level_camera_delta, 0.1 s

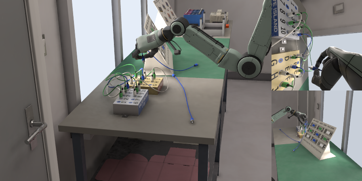R 13 512 1818, -21 69 69, -97 -7 -23, 0, tips 23 43 129, 27 68 131, 8 54 76, -14 52 67. Base. Camera 673, -1 35 94, 100 4 0

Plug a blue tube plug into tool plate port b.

R468507508522486509501t502517491i501484491m500500500r500500500 B500500500
